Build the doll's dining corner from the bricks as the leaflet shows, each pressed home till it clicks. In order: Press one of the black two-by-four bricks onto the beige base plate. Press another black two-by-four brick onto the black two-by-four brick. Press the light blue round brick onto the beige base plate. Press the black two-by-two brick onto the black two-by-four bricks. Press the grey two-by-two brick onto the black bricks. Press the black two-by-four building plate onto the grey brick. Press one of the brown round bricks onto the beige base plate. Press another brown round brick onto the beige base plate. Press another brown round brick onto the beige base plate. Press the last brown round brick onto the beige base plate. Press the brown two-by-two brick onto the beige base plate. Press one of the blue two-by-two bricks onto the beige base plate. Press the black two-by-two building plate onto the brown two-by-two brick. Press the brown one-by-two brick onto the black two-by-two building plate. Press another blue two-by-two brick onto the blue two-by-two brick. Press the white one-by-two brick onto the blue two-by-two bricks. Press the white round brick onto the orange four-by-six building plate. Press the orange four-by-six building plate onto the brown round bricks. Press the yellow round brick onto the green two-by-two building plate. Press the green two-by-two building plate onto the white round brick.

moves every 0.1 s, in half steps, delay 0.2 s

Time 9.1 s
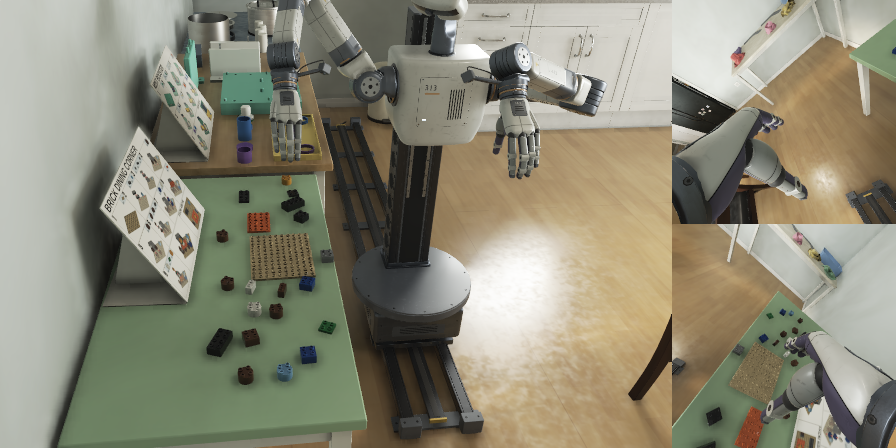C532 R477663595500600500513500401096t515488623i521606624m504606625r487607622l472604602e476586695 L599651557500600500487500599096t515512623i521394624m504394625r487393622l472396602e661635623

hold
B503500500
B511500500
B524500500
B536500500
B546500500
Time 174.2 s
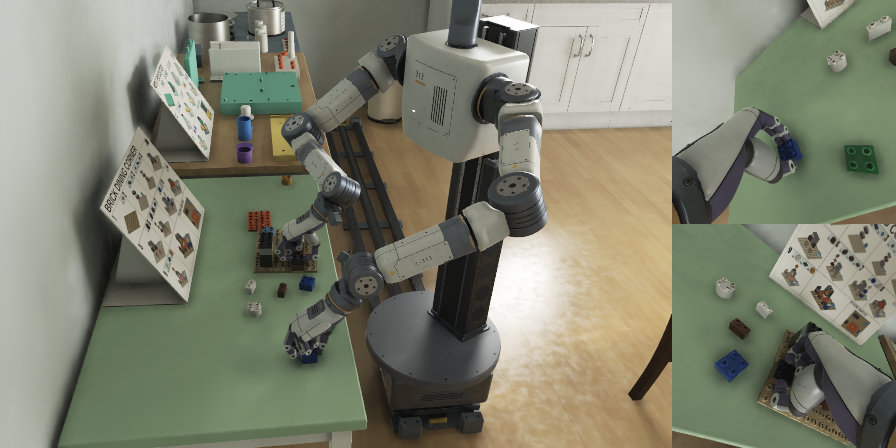C532 R481725557501600494400500496016t517526606i518568607m506545562r490543556l478542551e480675641 L491725480500600500598500518026t515474624i524434625m507433625r490457556l478458550e589643494

Rt500496499i499504500r500498506l500499503
Ri499501501m500500506r500499504l501498504
Rm500500505l501498503
Rt500501500m500499505r500500502
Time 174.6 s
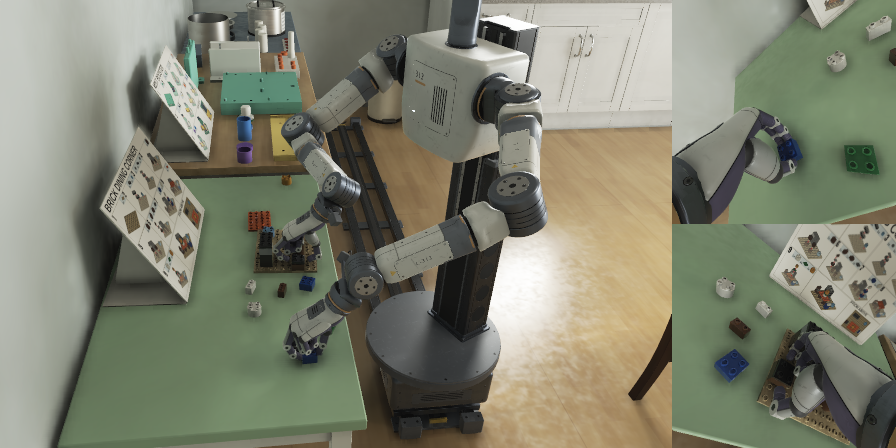C532 R481725557501600494400500496028t516517607i517576607m506544568r490540559l478540555e480675641 L491725480500600500598500518026t515474624i524434625m507433625r490457556l478458550e589643494

Rr500500502l500500502
R500498500r500500502
R500490500m500500501r500500502l500500501
R500476500r500500502l500500502
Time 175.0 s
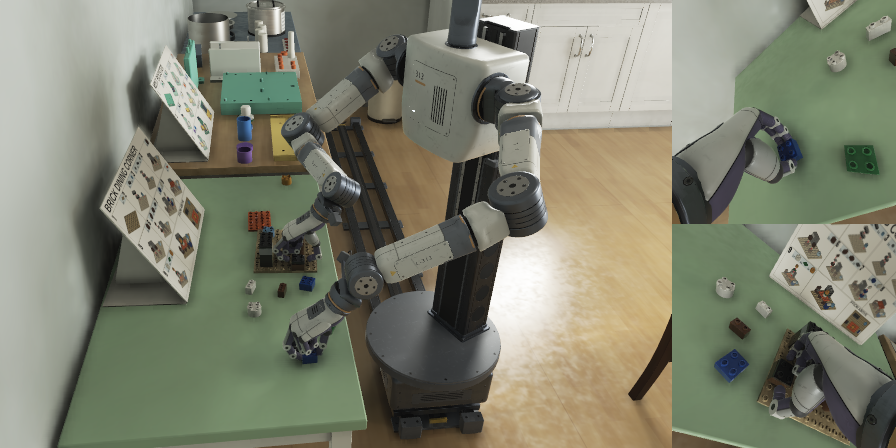C532 R481725557501600494400500496027t516518607i516576608m506543573r490540563l479538558e480675641 L491725480500600500598500518026t515474624i524434625m507433625r490457556l478458550e589643494

R499454498r500500502
R499434498e483470492
R500424500
R500426500
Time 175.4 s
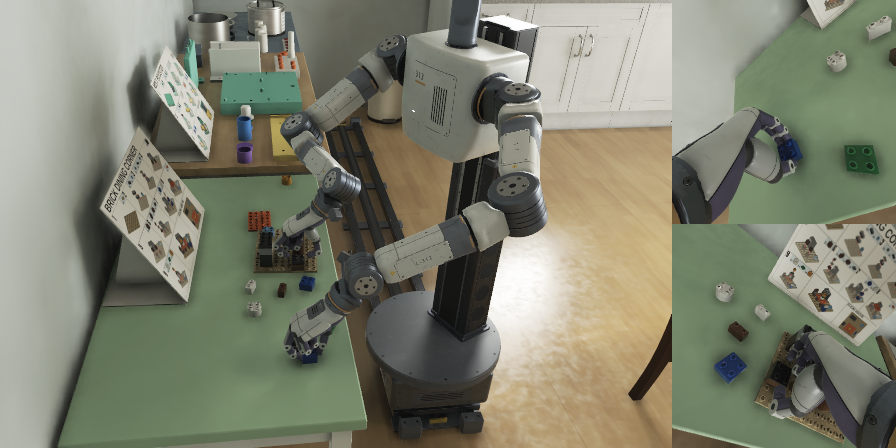C532 R481721557501600494400500496026t516518607i516576608m506543574r490540565l478539560e479674641 L491725480500600500598500518026t515474624i524434625m507433625r490457556l478458550e589643494

R500446500
R500472500
R500492500
hold
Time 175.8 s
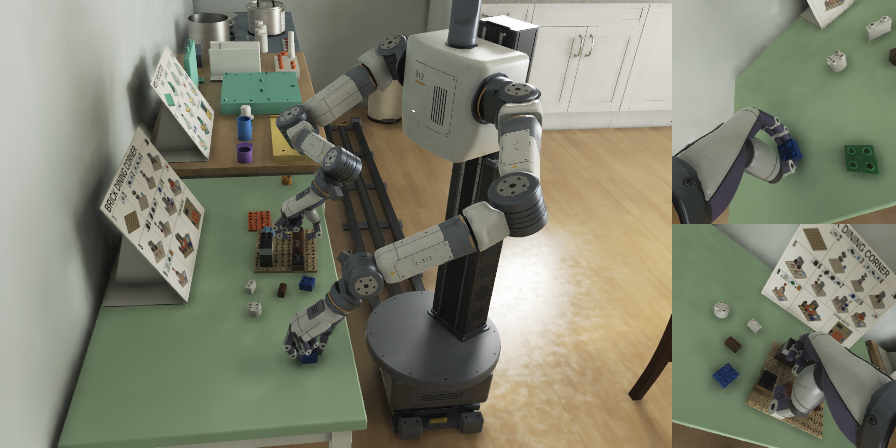C532 R481707557501600494400500495026t516518607i516576608m506543574r490540566l478539560e477668639 L491725480500600500598500518026t515474624i524434625m507433625r490457556l478458550e589643494

hold
hold
Rt501498504i500504505m500500504
Rt501491512i501513514m499505522
Rt500480517i503523516m498528544
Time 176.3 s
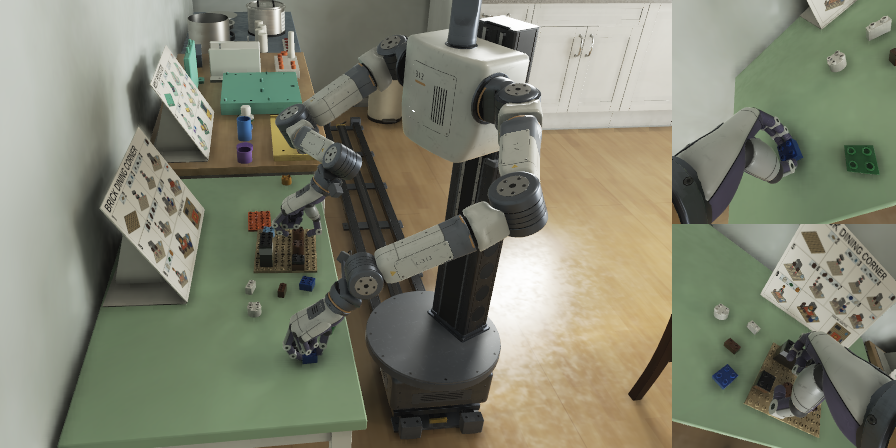C532 R481706557501600494400500496027t516518607i516576608m506543574r490540566l478539560e476668639 L491725480500600500598500518026t515474624i524434625m507433625r490457556l478458550e589643494

Rt499474512i505524510m499552544
Rt501479504i505513503m500552527
Rt499490500i505504500m502538508
Rt498496499i503502499m502518500
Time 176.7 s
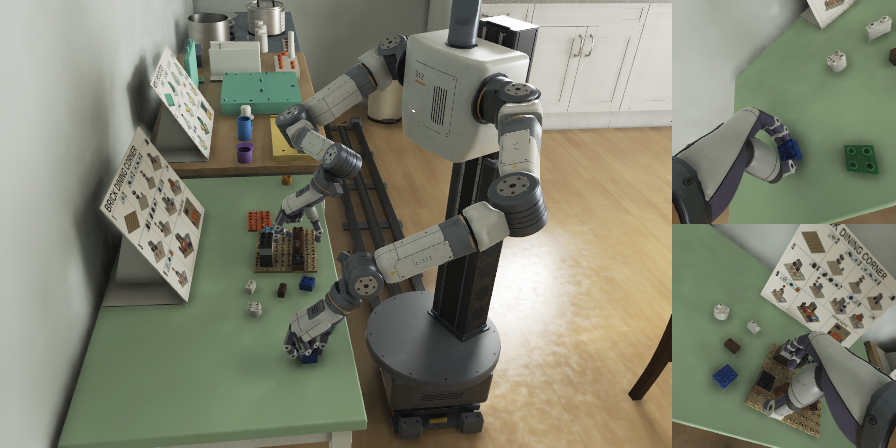C532 R481706557501600494400500496081t517495624i520603625m504579623r490540566l478539560e477668639 L491725480500600500598500518026t515474624i524434625m507433625r490457556l478458550e589643494

Rm501508500
Ri501502500
hold
hold
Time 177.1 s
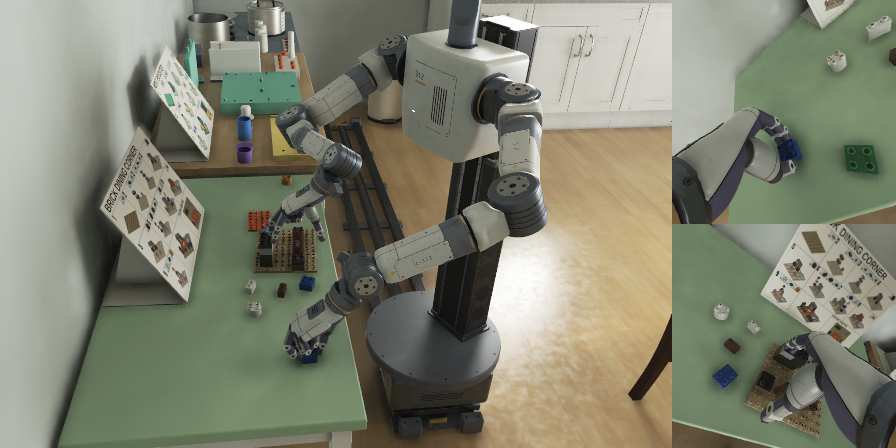C532 R481706557501600494400500496096t515488623i523605624m506606625r490540566l478539560e477668639 L491725480500600500598500518026t515474624i524434625m507433625r490457556l478458550e589643494

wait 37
Rt500508502i500494501m500495500
Rt500517502i500485501m500488500
Rt500516501i500486501
Ri500490500m500489500
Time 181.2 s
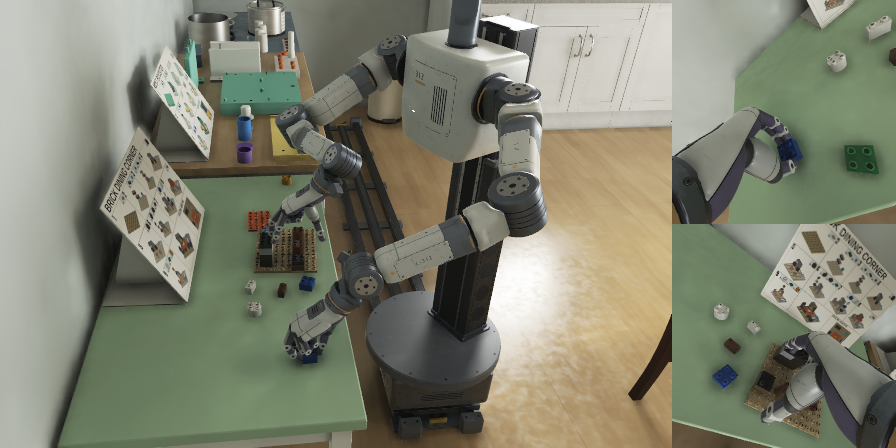C532 R481706557501600494400500496096t515488623i524606624m506606626r490540566l478539560e477668639 L491725480500600500598500518026t515474624i524434625m507433625r490457556l478458550e589643494

Rt500502500m500495500
Rt500501500m500495500
Rm500497500
hold
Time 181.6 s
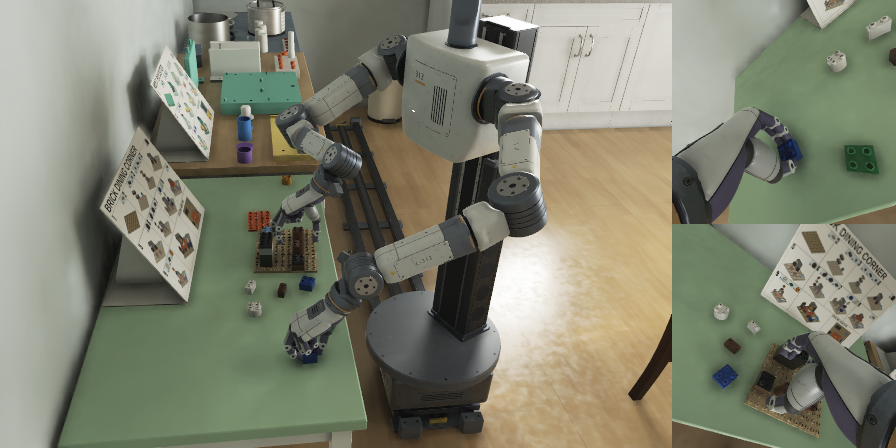C532 R481706557501600494400500496071t515505625i524589626m506592626r490540566l478539560e477668639 L491725480500600500598500518026t515474624i524434625m507433625r490457556l478458550e589643494

hold
R509506499502500499500
R519514500503498501500
R535528500505498501500
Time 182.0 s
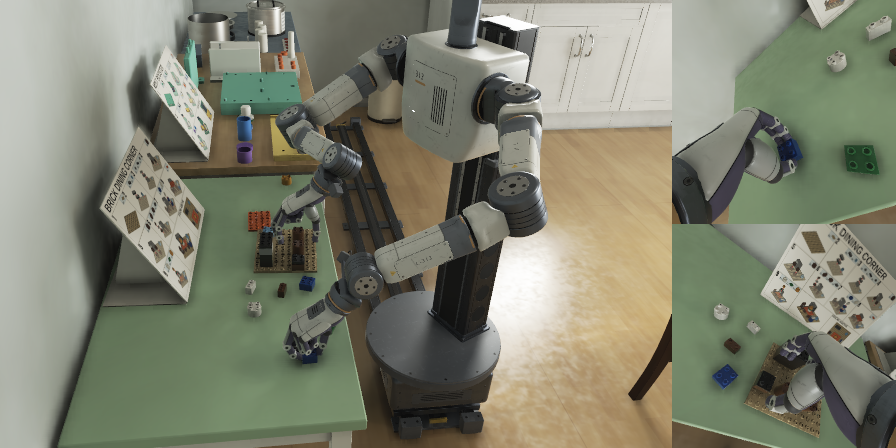C532 R481706557501600494400500496068t515506625i524589626m506589626r490540566l478539560e477668639 L491725480500600500598500518026t515474624i524434625m507433625r490457556l478458550e589643494

R542538500508498502500
R542542500507500500500
R535540500507500500500
R522534501e512510493
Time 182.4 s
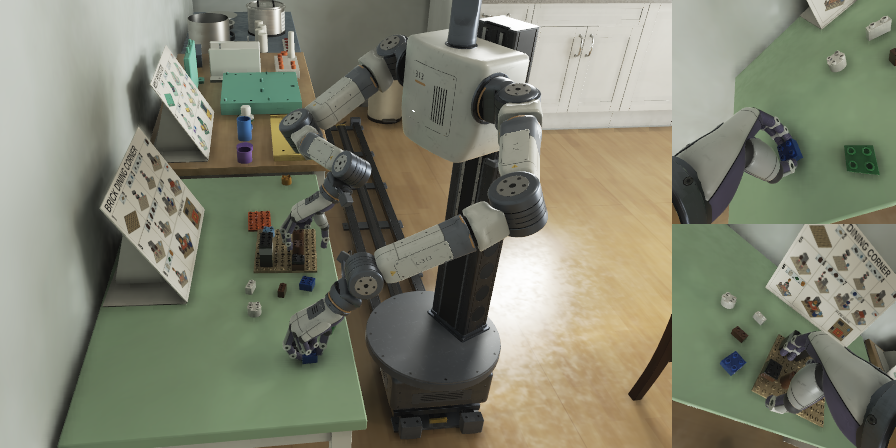C532 R488712557500600498400500494068t515506625i524589626m506589626r490540566l478539560e479670636 L491725480500600500598500518026t515474624i524434625m507433625r490457556l478458550e589643494

R510530501
R503528501
R505530501
R507534503
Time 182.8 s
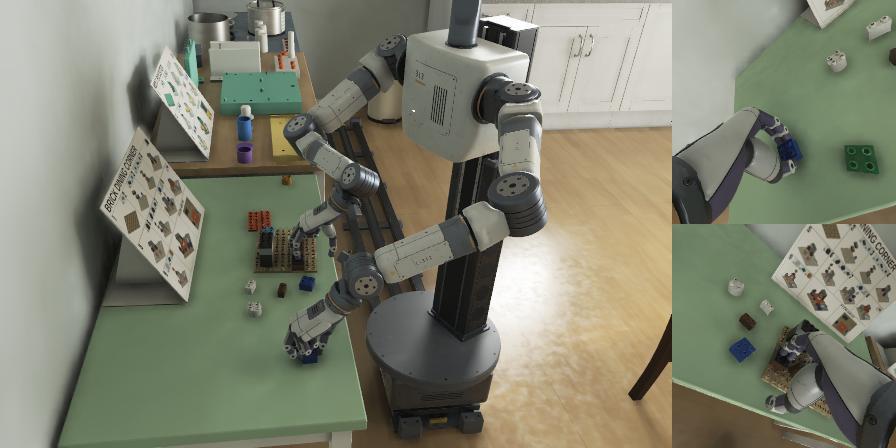C532 R492718557500600500400500495068t515506625i524589625m506589626r490540566l478539560e482673634 L491725480500600500598500518026t515474624i524434625m507433625r490457556l478458550e589643495

R505538501m500499500
R501538502i501495501
R501536502i501494501
R497524502i502493501m501497500 Lt503476493i499513496m499512496
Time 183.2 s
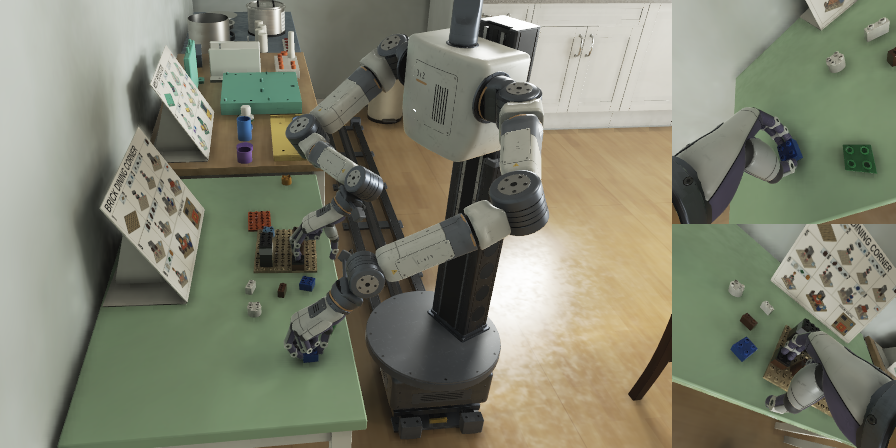C532 R492719557496600498400496495071t515506625i523592625m506590625r490540566l478539560e483674634 L491724480500600499598500518026t515474624i524434625m507433625r490457556l478458550e589643495

R494510501
R492496502i502492502
R494484501
R497484499i501494501
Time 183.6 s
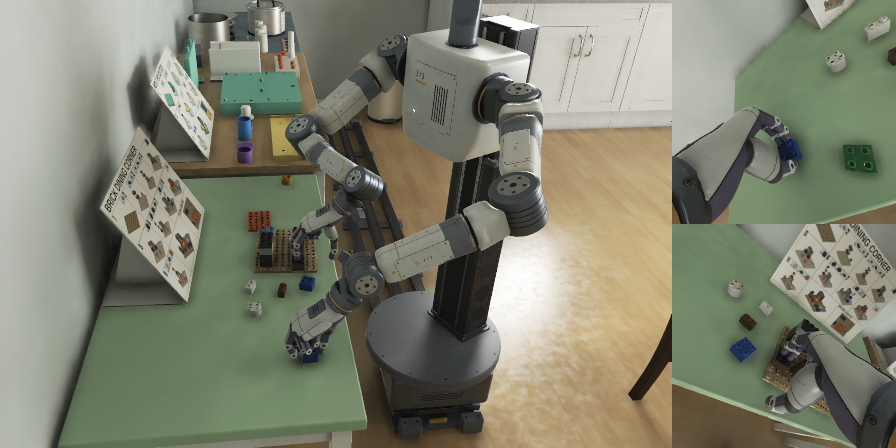C532 R492718557496600499400496495068t515506625i523590625m507588625r490540566l478539560e483674634 L491725480500600500598500518026t515475624i524434625m506433626r490457556l478458550e589643495

Ri499500500m499501500
Ri499503499
Ri499504499
hold
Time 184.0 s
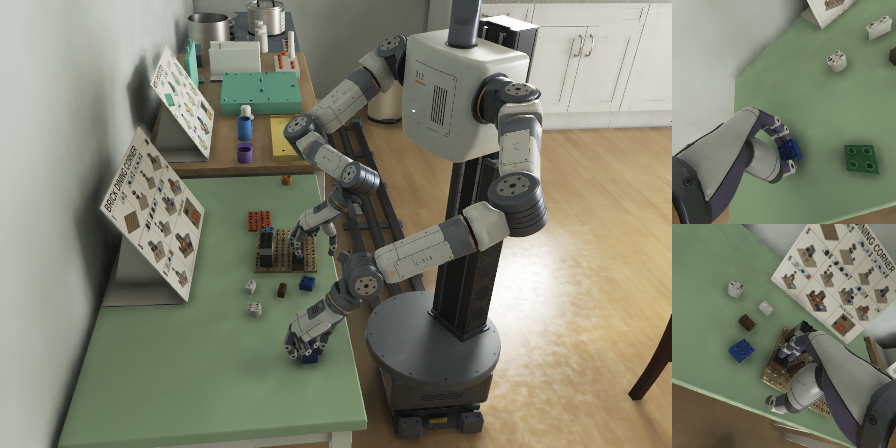C532 R492716558500600500400500495065t515506625i524585626m506588625r490540566l478539560e482673634 L491725479500600500598500518026t516475624i524434625m506434626r490457556l478458550e589643494

R498494497t500504500i500496500m500495500
R492480491e493484493
R487472482500492500500i500495500m500495500e488476491
R485478479500478500500t500504500i500496500m500496500e482474501
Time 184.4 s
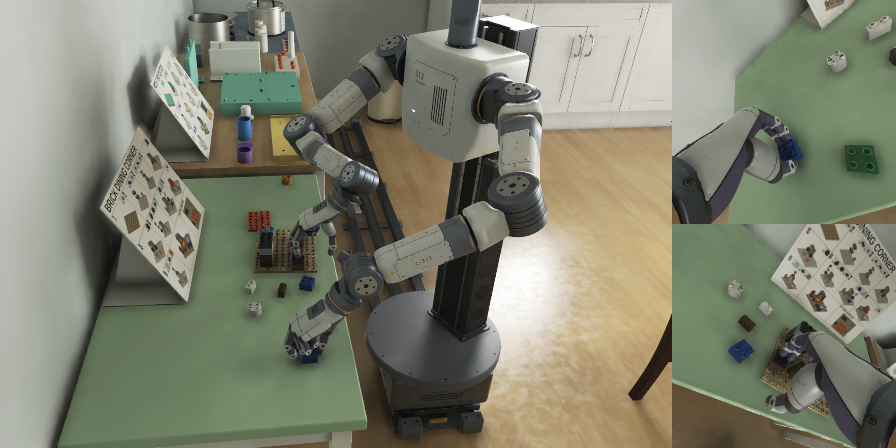C532 R491716557500600500400500495066t515506625i524587625m506587625r490540566l478539560e482673634 L491725480500600500598500518026t516475624i524434625m506434626r490457556l478458550e589643494

R484490477500466500500t500501500i500499500m500499500e480478512
R482496478500460500500t500509499i500496500m500495499r500500499l501501498
R482498478500458500500t500501500i500499500m500499500r499500500l501500500
R485500479500458500500t500509499i500495499m500495499r500500499l500500498
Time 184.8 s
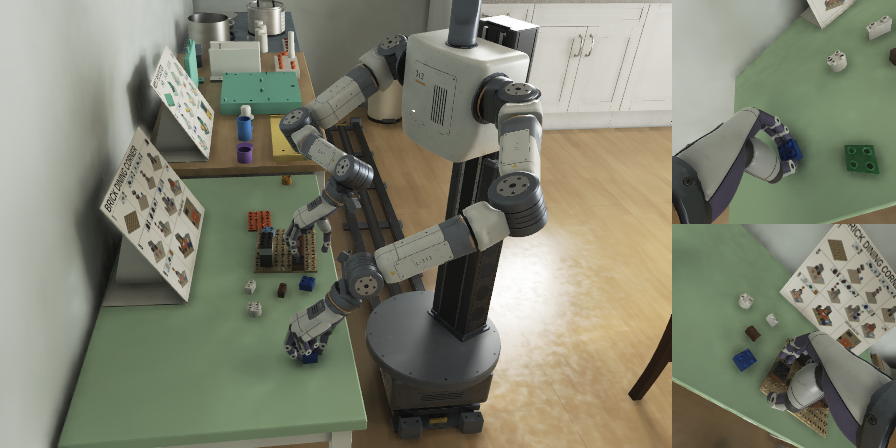C532 R488712553500600500402500480056t515511625i524581626m506582625r490540566l478539560e479669634 L491725479500600500598500518026t516475624i524434625m506434626r490457556l478458550e589643495

R485502479498458501500t500498500i500501500m500502500r500500501l500500501
R484500477497458499500
R482502478499458498500
R484502477499460498500e482480516
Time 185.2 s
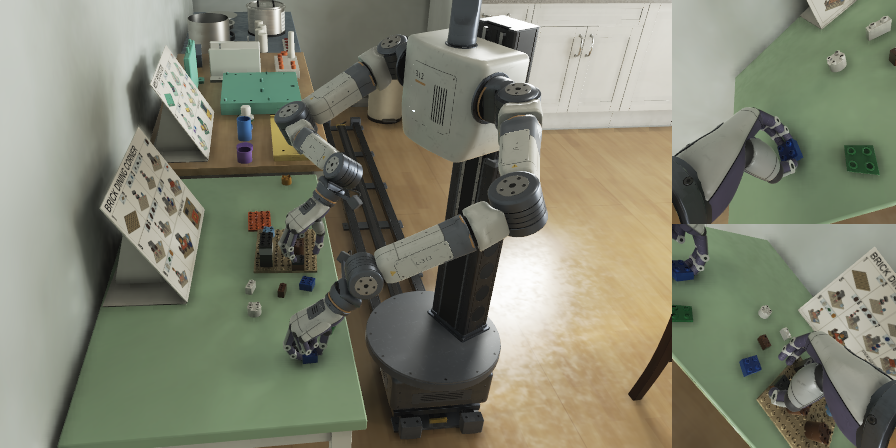C532 R485712549499600500412500453048t515516624i524579625m506579625r490540566l479539559e476666638 L491725480500600500598500518026t516475624i524434625m506434626r490457556l478458550e589643495

R482502478500460500500
R484502477498460501500
R484504477500458500500
R482504478500458500500
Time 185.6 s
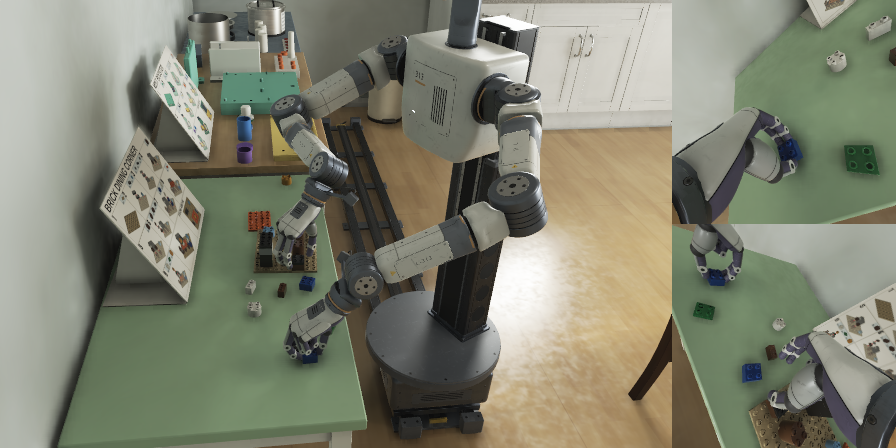C532 R482712545500600500428500431053t515513624i524581626m506581625r490540566l479539560e472662641 L491725480500600500598500518026t516475624i524434625m506434626r490457556l478458550e589643494

R482504478500458500500
R485506479499458498500
R484506477499458498500
R482506478500458500500e495482496
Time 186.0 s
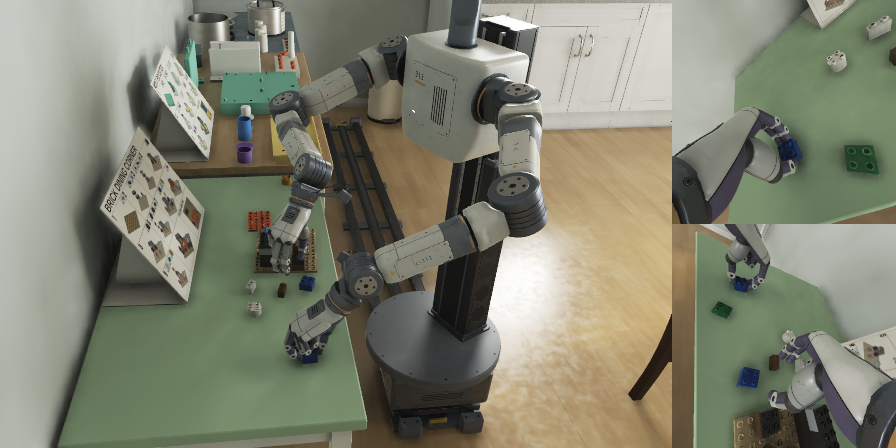C532 R479713541500600501447500415053t515513624i524581626m506581625r490540566l479539560e471660642 L491725480500600500598500518026t516475624i524434625m506434626r490457556l478458550e589643494

R482506478498460501500e497482490
R485508479498460501500
R485514479499468498500
R485524479500480500500
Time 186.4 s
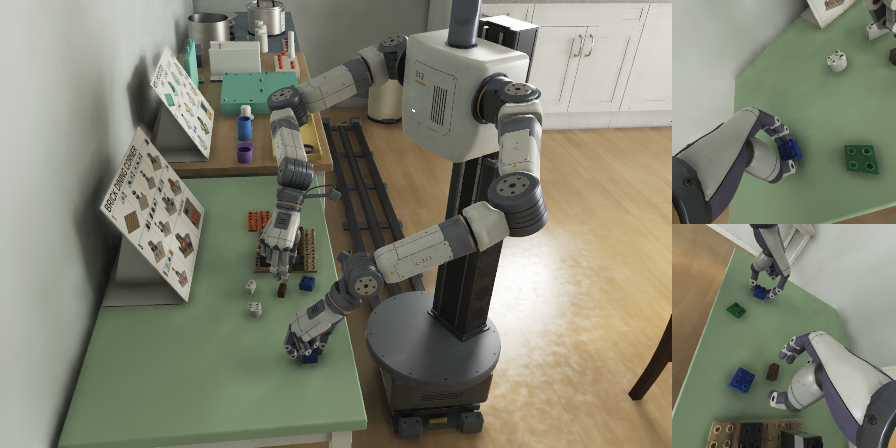C532 R476714536500600500475500403053t515513624i524581626m506581625r490540566l479539560e470657642 L491725480500600500598500518026t516475624i524434625m506434626r490457556l478458550e589643494

R488528484
R495520491
hold
hold
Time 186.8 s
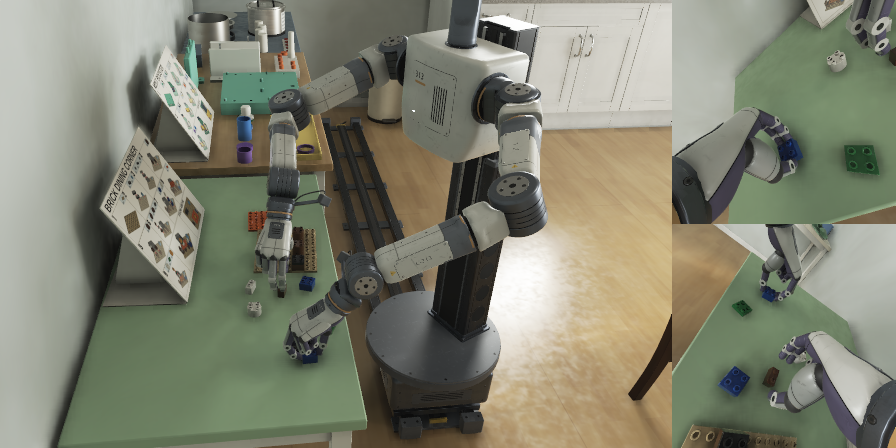C532 R473719533500600500487500401053t515513624i524581626m506581625r490540566l479539560e471657638 L491725480500600500598500518026t516475624i524434625m506434626r490457556l478458550e589643494

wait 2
R500516500t500505500i500495500m500496500
R502530499
R502538499t500505500i500495500m500495500
R502530499t500504500i500495500m500496500
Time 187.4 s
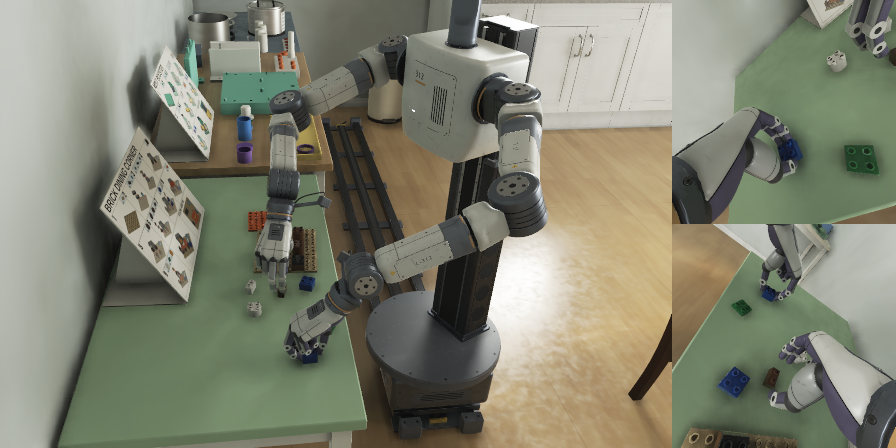C532 R473719532500600500486500401051t515514624i524580626m506581625r490540566l479539560e472658638 L491725480500600500598500518026t516475624i524434625m506434626r490457556l478458550e589643494

R500518500t500504500i500495500m500496500
R500508500i500494500m500496500
Rt500504500i500494500m500496500
Rt500504500i500494500m500496500
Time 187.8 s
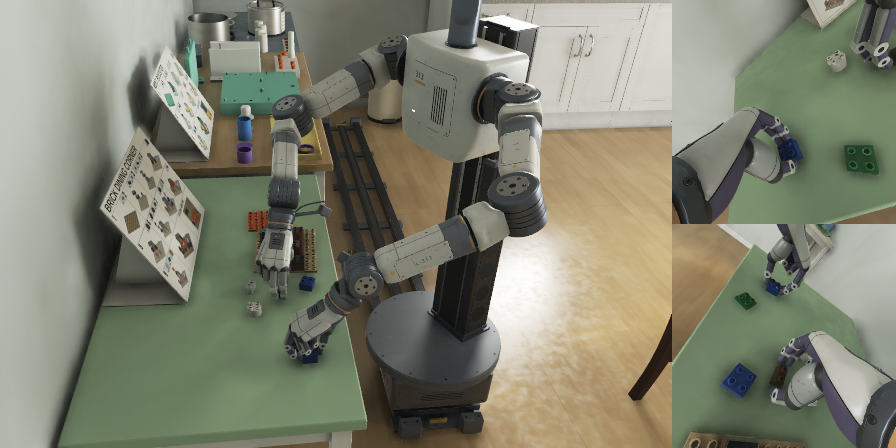C532 R473725532500600500487500401039t515520624i524573626m506575625r490540566l479539560e474661637 L491725480500600500598500518026t516475624i524434625m506434626r490457556l478458550e589643494

Rt500504500i500494500m500496500
Rt500499500i500499500m500496500
Rm500496500
Rm501496500
